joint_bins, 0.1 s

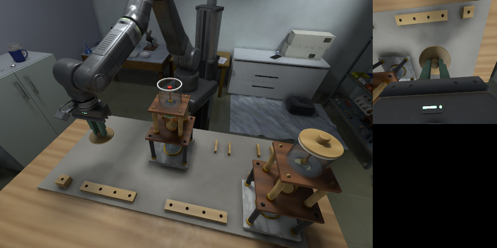R joints -9 46 68 0 66 -14, 649 21 211, 0 0 -100, 39 -92 0, 19. Torso joints 473. Base. Camera 837 521 655, -62 -41 -67, -57 82 2

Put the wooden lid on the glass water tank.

126 121 128 128 136 130 0 128 128 128 128
